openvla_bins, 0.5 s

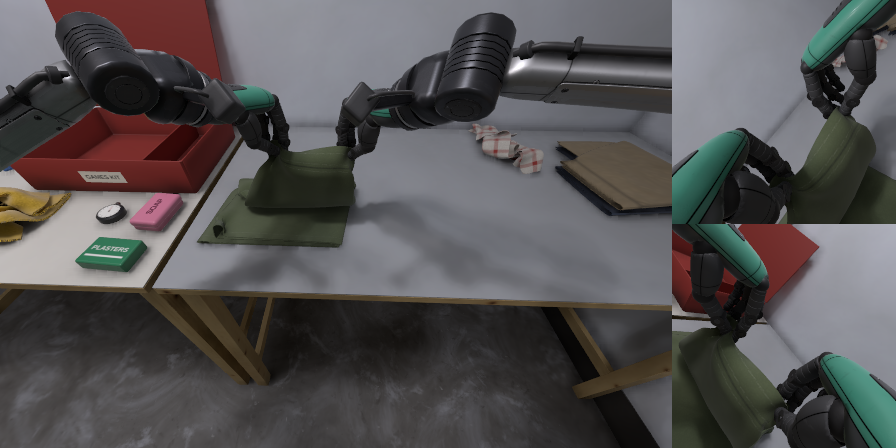R 28 -116 420, -16 49 86, -47 -80 37, 0, tips 15 48 120, 24 60 126, 5 59 126, -13 51 122, -28 53 109. L -101 -119 416, 15 48 86, -48 80 -36, 0, tips 14 -50 119, 22 -60 126, 5 -58 126, -13 -50 122, -27 -52 110. Base. Head 0 27. Camera 382, 0 -71 -71

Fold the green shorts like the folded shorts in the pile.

131 71 139 129 128 130 0 128 128 128 128 128 128 128 128 128 128 128 128 128 128 128 130 74 137 128 128 128 0 128 128 128 128 128 128 128 128 128 128 128 128 128 128 128 128 128 128 128 128
